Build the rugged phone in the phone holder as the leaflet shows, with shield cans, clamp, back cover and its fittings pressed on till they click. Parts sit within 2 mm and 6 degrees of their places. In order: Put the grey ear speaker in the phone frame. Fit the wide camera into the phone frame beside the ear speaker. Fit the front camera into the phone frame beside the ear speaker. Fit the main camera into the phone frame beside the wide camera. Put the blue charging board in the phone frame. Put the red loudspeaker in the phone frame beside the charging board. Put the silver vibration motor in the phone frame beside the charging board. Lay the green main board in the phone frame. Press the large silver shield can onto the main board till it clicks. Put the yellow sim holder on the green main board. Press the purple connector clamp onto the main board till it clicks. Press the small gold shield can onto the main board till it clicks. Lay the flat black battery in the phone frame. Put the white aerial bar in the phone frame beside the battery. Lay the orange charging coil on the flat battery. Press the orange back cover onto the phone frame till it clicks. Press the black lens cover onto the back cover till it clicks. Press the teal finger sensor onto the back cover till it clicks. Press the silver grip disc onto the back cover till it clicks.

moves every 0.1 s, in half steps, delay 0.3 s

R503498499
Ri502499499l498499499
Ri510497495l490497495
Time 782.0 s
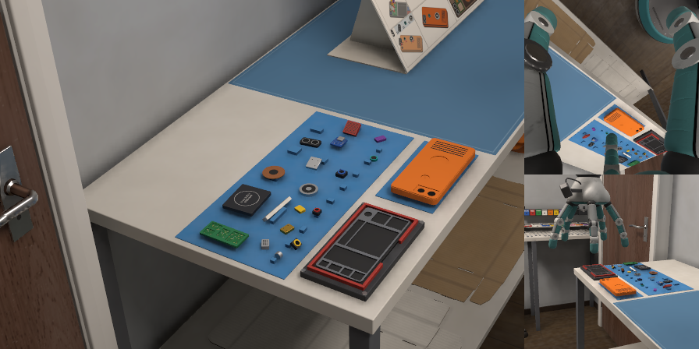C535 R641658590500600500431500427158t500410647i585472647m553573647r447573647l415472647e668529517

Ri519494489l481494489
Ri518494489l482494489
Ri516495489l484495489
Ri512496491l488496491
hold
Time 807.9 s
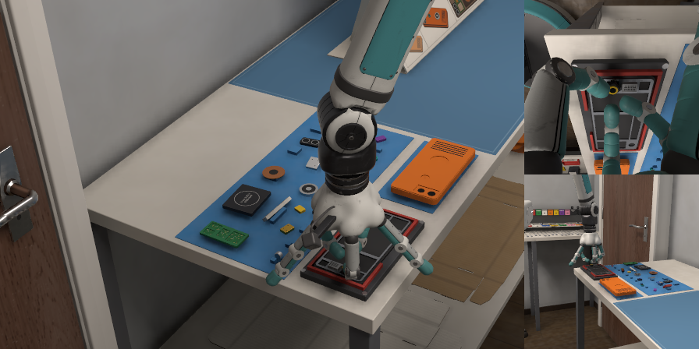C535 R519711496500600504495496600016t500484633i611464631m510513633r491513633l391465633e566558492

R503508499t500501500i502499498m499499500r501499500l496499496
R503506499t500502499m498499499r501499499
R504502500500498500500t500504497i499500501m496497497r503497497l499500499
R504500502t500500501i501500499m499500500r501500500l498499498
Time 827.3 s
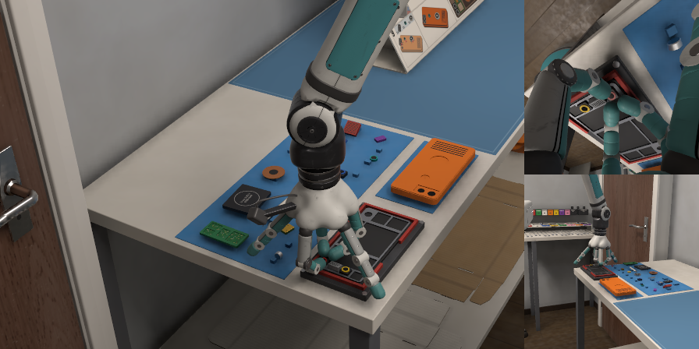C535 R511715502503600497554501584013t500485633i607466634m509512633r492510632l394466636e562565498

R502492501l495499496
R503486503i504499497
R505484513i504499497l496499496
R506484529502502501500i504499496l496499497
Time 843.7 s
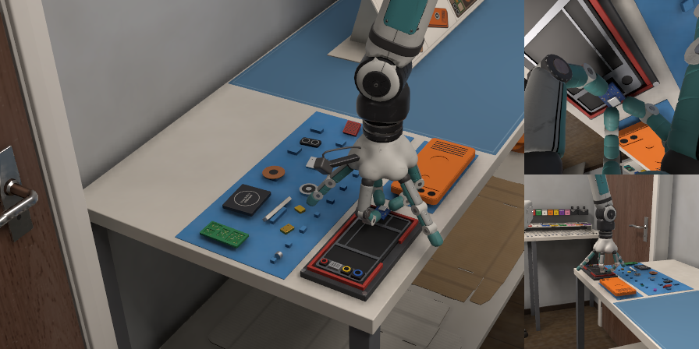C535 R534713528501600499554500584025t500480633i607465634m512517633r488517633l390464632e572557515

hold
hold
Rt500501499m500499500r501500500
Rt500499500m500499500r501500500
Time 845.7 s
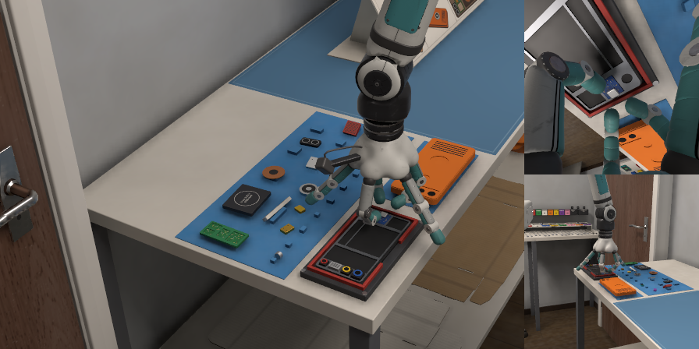C535 R535712528500600500553500585031t500476633i609465632m514519633r486519632l390464632e572556514

R501492512500488500500
R499490526500476500500
R497490540500460500500
R496492553500446500500
R493494565500436500500
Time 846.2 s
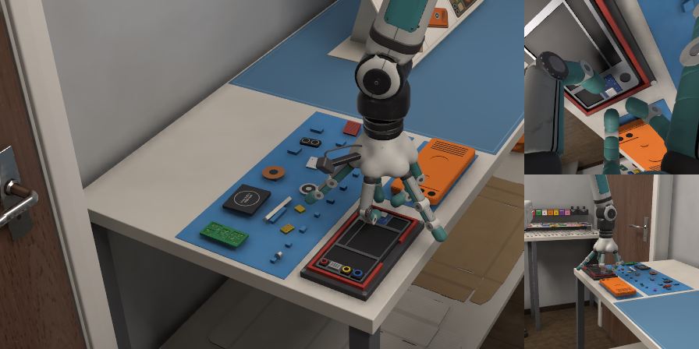C535 R535712529501600500549500587032t500476633i610465632m514519633r486519632l389464631e573556515

R493494574499426502500
R494496581500418500500
R492496584500414500500
R491496584500414500500
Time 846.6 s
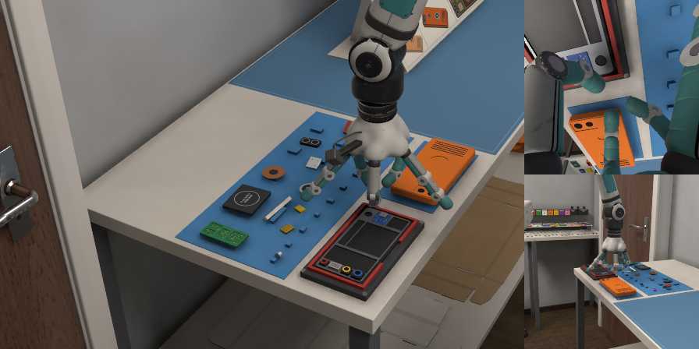C535 R533710540501600500512500599032t500476633i610465632m514519633r486519632l389464631e574557521

R492498584500414500500
R492500586502412501500
R492500586502410501500
R492500586500410500500
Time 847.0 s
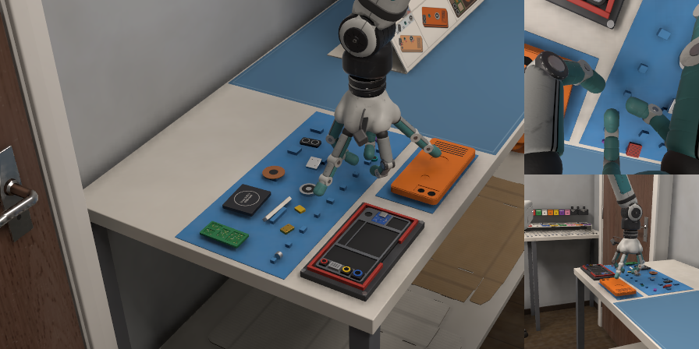C535 R531710559501600499451501587032t500476633i610465632m514519633r486519632l389464631e576561530

R492500586500410500500
R493502583500416500500
R494504576500424500500
R495506564501434503500
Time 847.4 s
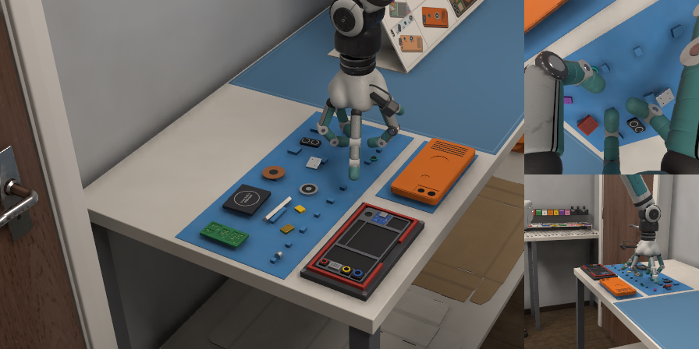C535 R529710578501600499407501536032t500476633i610465632m514519633r486519632l389464631e577567539

R495506550501444503500
R497506536502460501500
R498506523500476500500
R501502512500488500500
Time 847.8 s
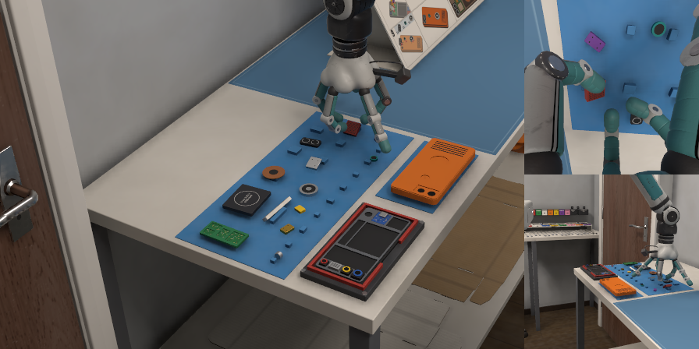C535 R527712595501600499402500479032t500476633i610465632m514519633r486519632l389464631e578575546

R503500503
hold
hold
R503508499502502501500
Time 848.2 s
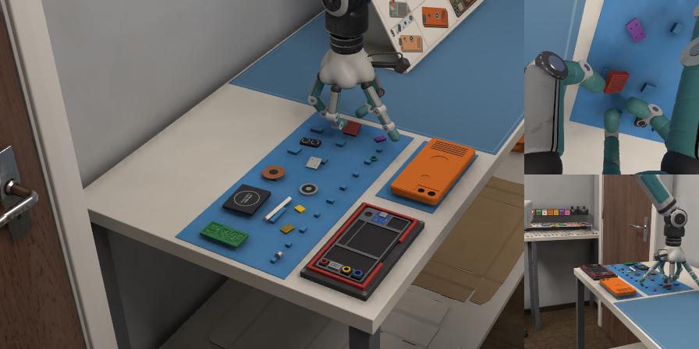C535 R526713601501600499409500458032t500476633i610465632m514519633r486519632l389464631e579580549

R501516498
R501518498
R501514498
R499508493
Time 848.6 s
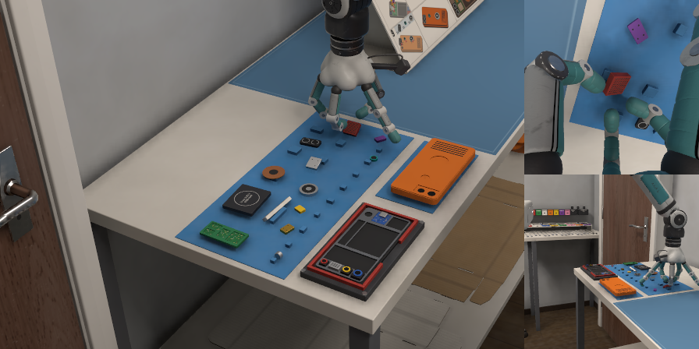C535 R527715601501600500409500459032t500476633i610465632m514519633r486519632l389464631e578580549

R495500491
R494498489
R492498488
R493498486
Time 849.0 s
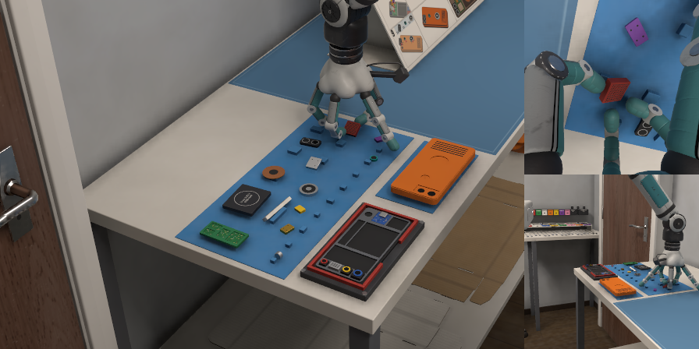C535 R526717600500600500409500459032t500476633i610465632m514519633r486519632l389464631e577583549

R492496488
R497492492
R501488498500498500500
R504488500500486500500
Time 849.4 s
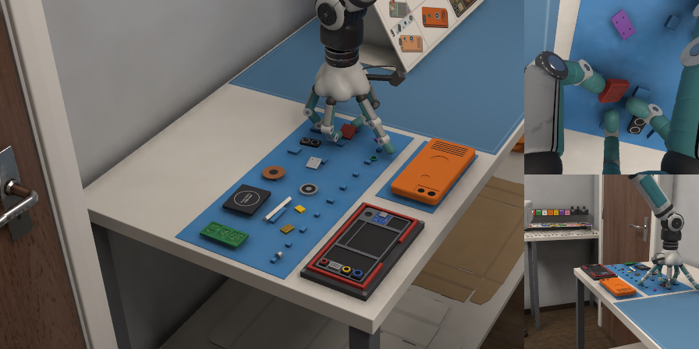C535 R524717597500600500409501459032t500476633i610465632m514519633r486519632l389464631e576582548

R504488500500468500500
R506490501500444500500
R507492503500424500500
R510492502500410500500
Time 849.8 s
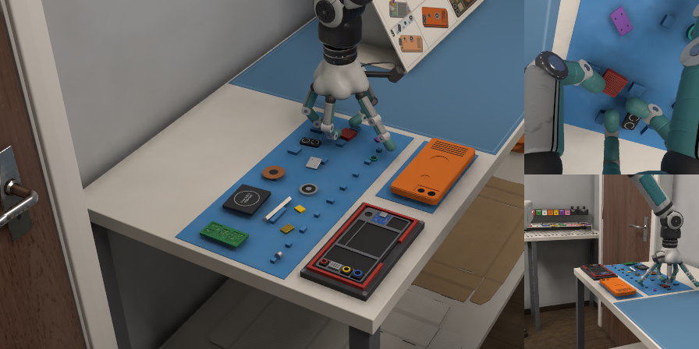C535 R523715596501600500412501452032t500476633i610465632m514519633r486519632l389464631e576581547

R510494502500404500500
R508496501500406500500
R509498500500416500500
R506498501500436500500
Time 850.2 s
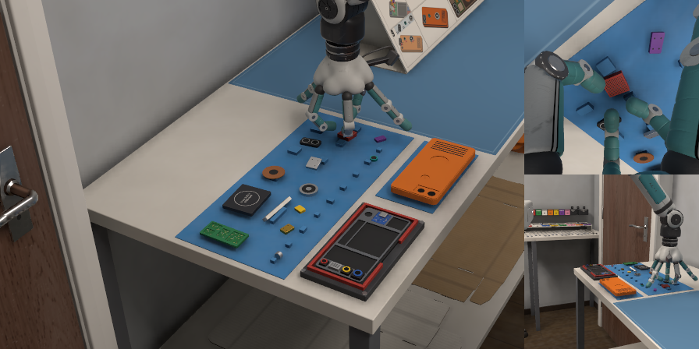C535 R524714597500600501455501410032t500476633i610465632m514519633r486519632l389464631e577579547

R504498500500458500500
R504498500500478500500
hold
hold
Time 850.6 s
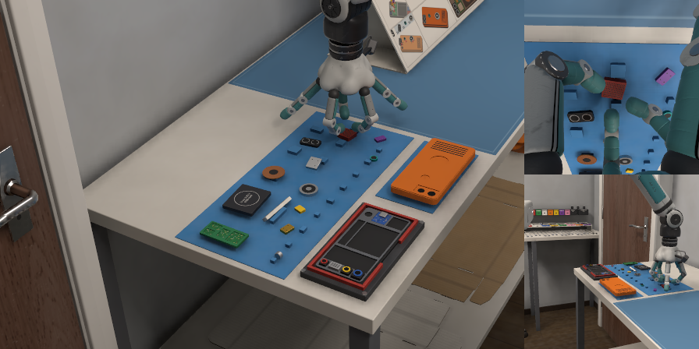C535 R525714597500600501510501401032t500476633i610465632m514519633r486519632l389464631e578578547

hold
R503498499500512500500
R503498499500524500500
R501498498498540499500
R501498498499556497500
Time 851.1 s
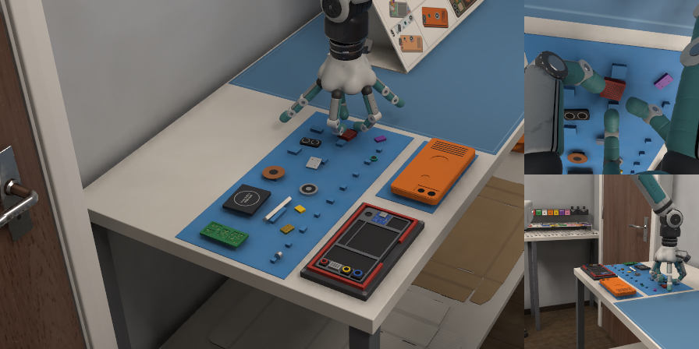C535 R526714597500600501516500401032t500476633i610465632m514519633r486519632l389464631e578578547

R503498499499570497500
R503498499499580497500
R504498500499588497500
R503498497499592497500
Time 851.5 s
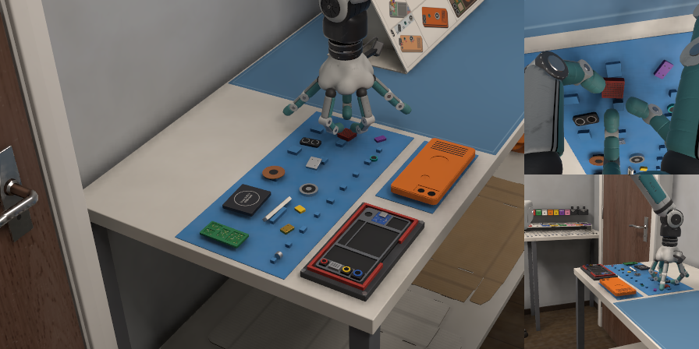C535 R526714597501600500486500401032t500476633i610465632m514519633r486519632l389464631e577579547

R503498499498590499500
R503498499498586499500
R504498500498576499500
R503498499498564499500
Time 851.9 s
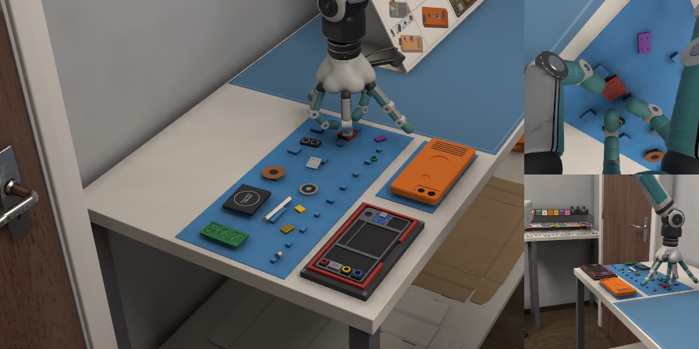C535 R526714596503600498429500430032t500476633i610465632m514519633r486519632l389464631e577580548

R503498499497546501500
R503500499497528501500
R504500500500514500500
hold
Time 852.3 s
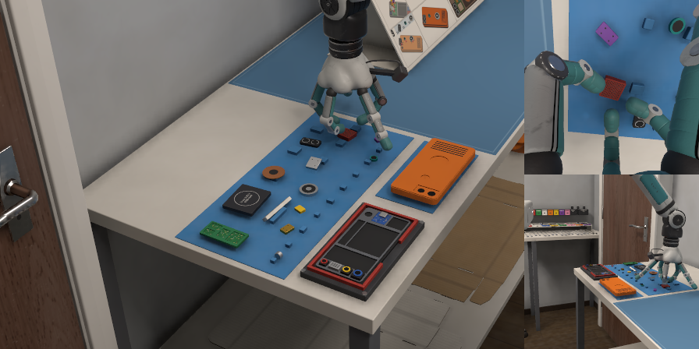C535 R526714596501600495402501481032t500476633i610465632m514519633r486519632l389464631e578580548

R502496501
hold
hold
hold
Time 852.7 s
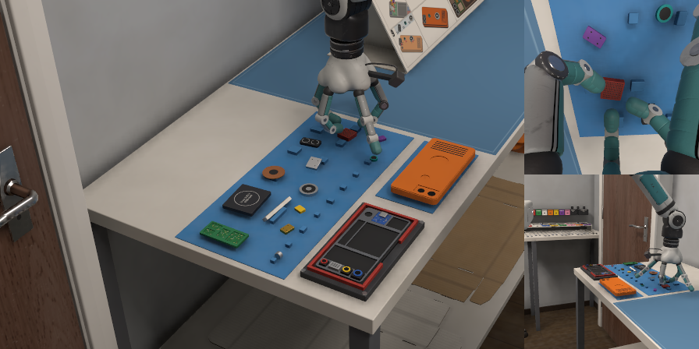C535 R526714596501600494400500495032t500476633i610465632m514519633r486519632l389464631e578580549

R503504499506502501500
R503510499511502501500
R502512496
R503514499
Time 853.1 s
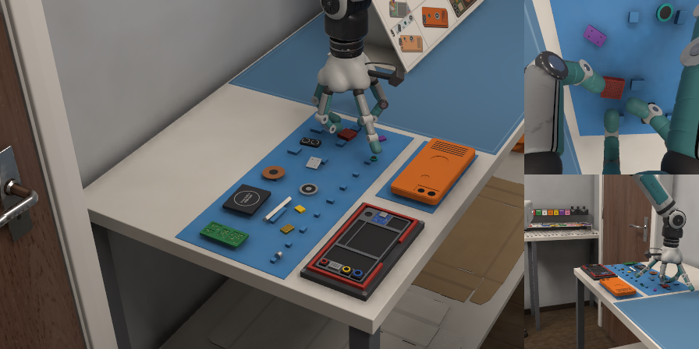C535 R526714596501600495400500495032t500476633i610465632m514519633r486519632l389464631e578580549

R502512501
R503508499
hold
hold
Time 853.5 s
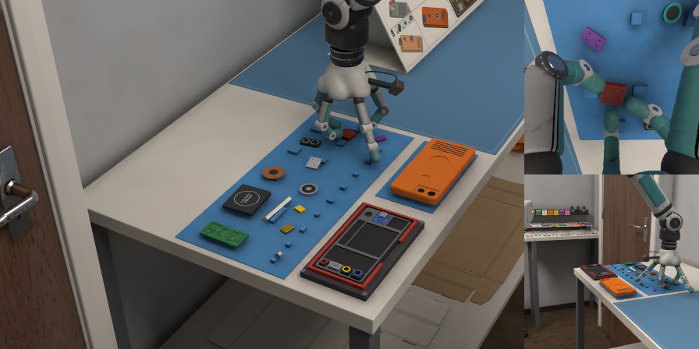C535 R526717596501600499400501495032t500476633i610465632m514519633r486519632l389464631e577581548

hold
Rt500502499i503499497m499499500r501499500
Rt500506499m497496500r503496500
Rt500505500
Rt500504500m498496500r503496500
Rt500501499m500499499r501499499l499500499
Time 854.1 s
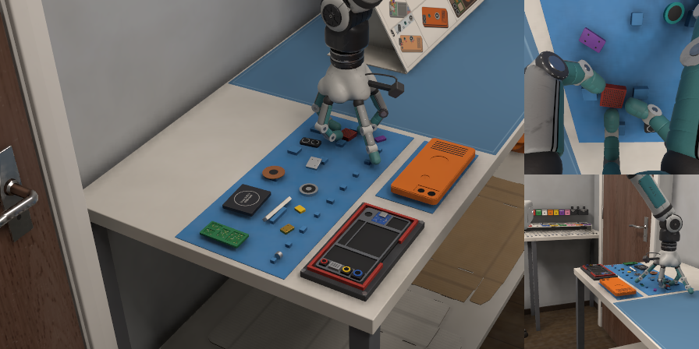C535 R526718596500600499400500495030t500477633i610465632m513519632r486519632l389464631e577581548

Ri501499499l501500500
Ri500499500l501500501
R502494501i499500500l501500500
R503486499i499500501l499500499
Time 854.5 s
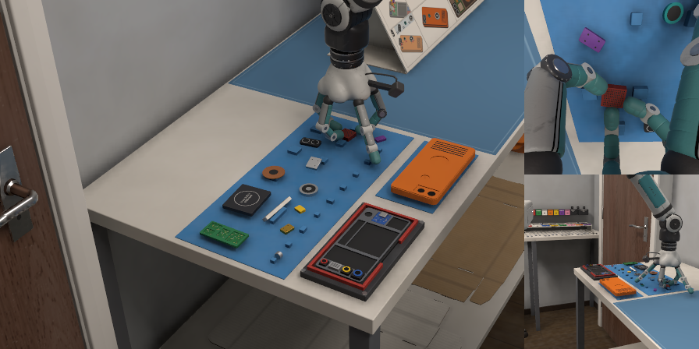C535 R526718596500600499400500495026t500479633i610465632m513517633r488517633l389464631e577581548

R505478489502500501500
R508474473i497501502l503501502
R511474452501498498500i499501501m499500500
R517478433501496498500
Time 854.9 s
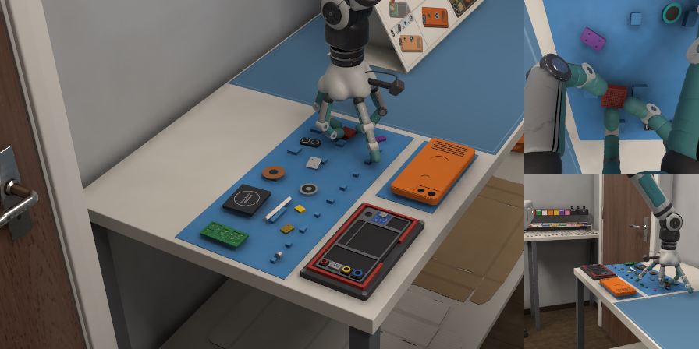C535 R526717596501600499400501495026t500479633i609464632m513517632r488517633l391465633e577581548

R520482412501494498500i498501501
R524486399501492498500i498500501
R525488388501492498500i498500501m499499499
R527490383501492498500
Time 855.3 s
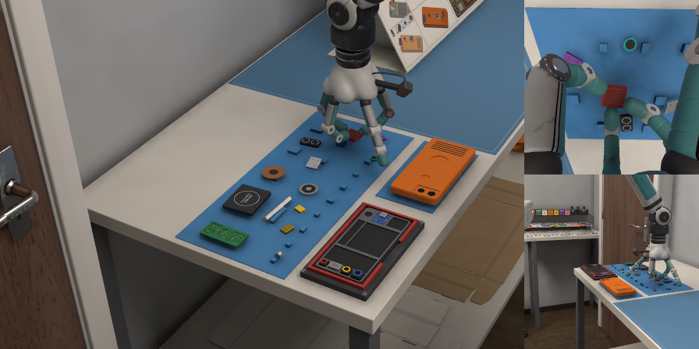C535 R529712584501600500400501493026t500479633i608465633m513518632r488517633l394466635e577572543

R528494381501492498500
R527496383501492498500
R526498389501492498500
R526500395501494498500
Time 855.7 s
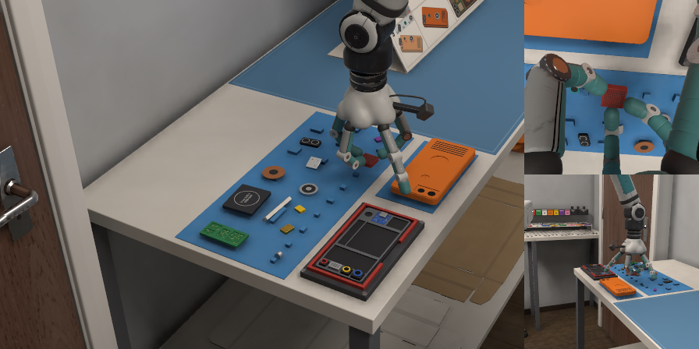C535 R534710559503600502401503487026t500479633i606465635m513518632r488517633l395466635e577561531

R522504409499494497500
R517506424499494497500
R513506447
R511506466500498500500
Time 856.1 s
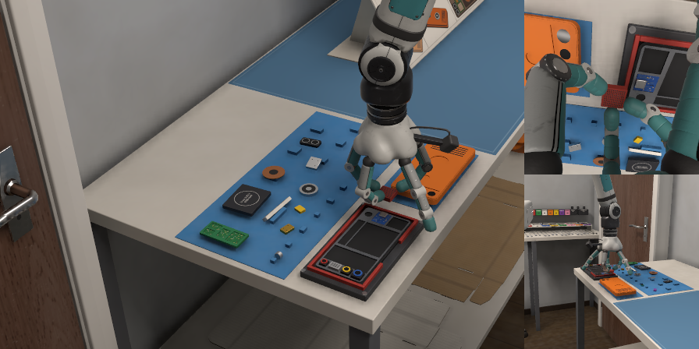C535 R538710534504600504402505482026t500479633i606465635m513518632r488517633l395466635e575554518

R507504484
R504500495
hold
hold
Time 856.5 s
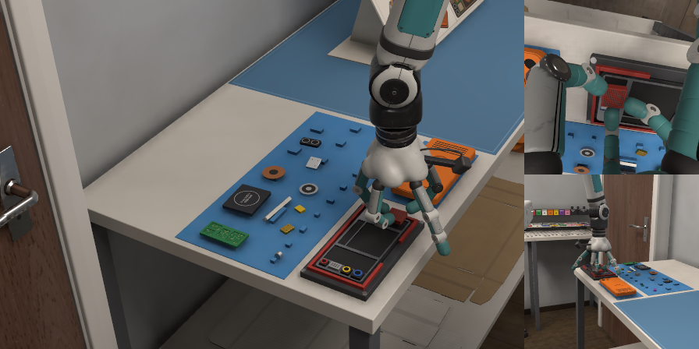C535 R541712524505600504402506479026t500479633i606465635m513518632r488517633l395466635e573554511

R505504502504502506500
R505510502505504513500
R503510499
R500506500501500503500
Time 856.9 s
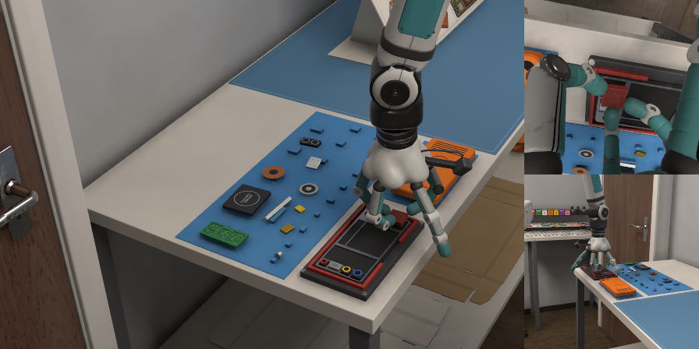C535 R541712524504600504402505480026t500479633i606465635m513518632r488517633l395466635e573554510

R499504502
hold
hold
hold
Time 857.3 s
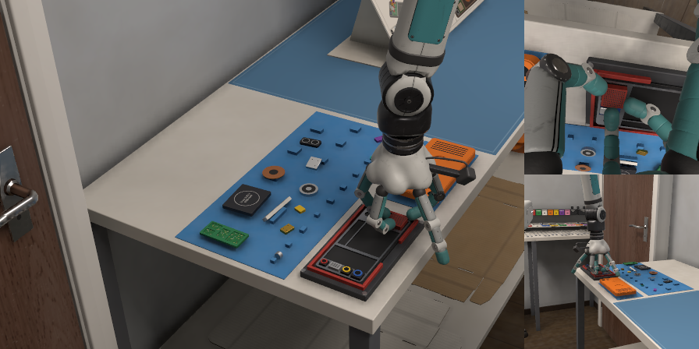C535 R540714524499600507402501481026t500479633i606465635m513518632r488517633l395466635e572555510

hold
Rt500499500m500499500r500499500
Rm500501500r500501500
Rt500499500m501501500r499501500
Rt500498500i501500499m501502500r498502500l499500499
Rt500498500i504499497r498502500l496499497
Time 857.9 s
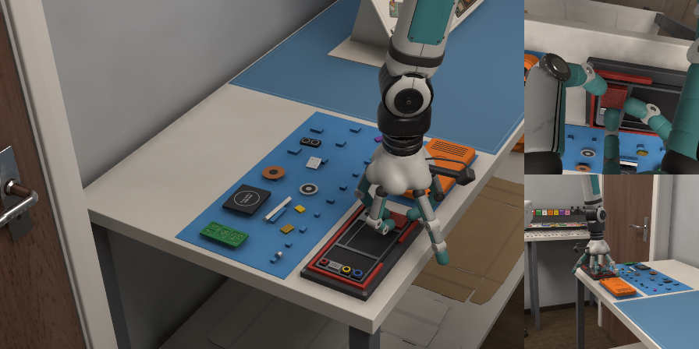C535 R540714524499600507402501481026t500478633i606465635m513517632r488517633l395466635e572555511

Ri505498496m501501500l495498496
Ri505498496l495498496
R502494501i504499497l496499497
R502488501
